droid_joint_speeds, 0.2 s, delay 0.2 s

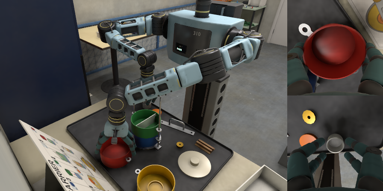R joints 85 41 -105 134 -105 80 10, 298 -96 54, 0 0 -100, -8 -100 0, 40, tips 19 -28 131, 19 28 131, -19 29 131, -19 -28 131. L joints 93 4 -121 50 -70 64 -1, 605 54 44, 10 -3 -99, 73 -68 9, 112, tips 19 68 130, 19 -69 129, -19 -70 129, -19 69 129. Torso joints 674. Base. Camera 891 513 629, -57 -61 -55, -73 69 0

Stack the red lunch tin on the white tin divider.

[0.00, 0.00, 0.00, -0.01, 0.01, 0.00, -0.01, 0.63, 0.000, 0.000, 0.000, 0.000, 0.000, 0.000, 0.000, 0.000, 0.000, 0.000, 0.000, 0.000, -0.02, -0.03, 0.00, -0.06, 0.01, 0.01, -0.03, 0.09, 0.001, -0.044, 0.017, 0.000, 0.084, 0.022, 0.000, 0.084, 0.021, 0.000, -0.083, 0.021, -0.001, 0.000, 0.000, 0.00]
